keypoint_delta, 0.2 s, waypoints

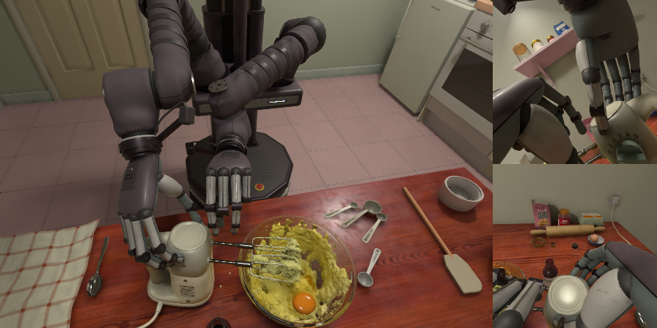R -89 421 256, 48 86 -16, -28 -2 -96, 63, tips 17 8 140, 22 83 140, 4 89 140, -13 85 136, -27 84 120. L -34 417 263, 2 58 -82, 4 82 58, 62, tips 21 43 127, 20 -44 137, 5 -24 86, -12 -48 134, -21 -30 56. Camera 586, 2 70 71, 100 -3 0

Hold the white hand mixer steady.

R500512491496499492504503520t497552484i498467492m501480496r502490499l500500500 L505500485493500500488500500t500500500i500500499m500500500r500500500l500500500
